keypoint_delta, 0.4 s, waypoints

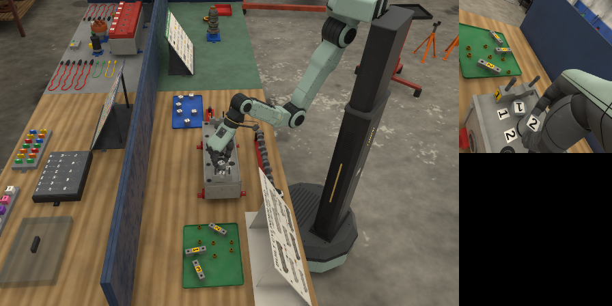R -15 1088 1142, -1 100 1, -74 0 -68, 16, tips 20 32 148, 21 79 150, 8 54 76, -14 52 68. Base. Camera 1247, 1 67 74, 100 -2 0

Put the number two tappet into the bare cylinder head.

R501514499487500491509500511t502522494i503479493m500500500r500500500 B500500500
